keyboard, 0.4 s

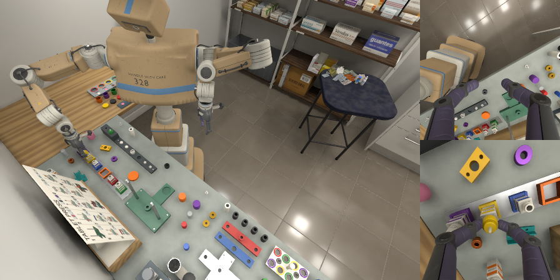R -653 999 649, 0 100 0, 49 0 -87, 20, tips 0 -18 145, 0 18 146. L 6 779 658, 0 100 -1, 38 -1 -93, 37, tips 0 27 146, 0 -27 147. Base. Camera 1081, 3 80 60, 100 -4 0

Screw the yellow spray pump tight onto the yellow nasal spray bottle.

R> a1 e38 x14 thumb 0 -14 7 index 0 20 11
